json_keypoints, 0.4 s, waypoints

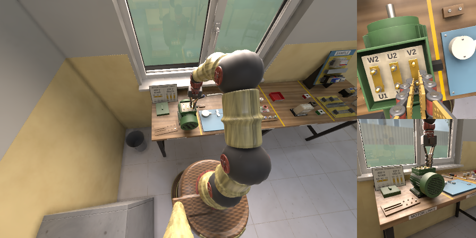R 600 12 207, 0 0 -100, -15 -99 0, 6. Camera 45 185 950, 51 -6 -86, -11 -99 0
{"arm": {"points": [600.2, 11.8, 327.2, 601.6, 24.9, 207.2, 597.8, -1.0, 207.2]}}

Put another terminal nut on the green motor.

{"arm": {"points": [601.3, 11.0, 325.6, 605.1, 20.4, 205.6, 596.1, 2.1, 205.6]}}
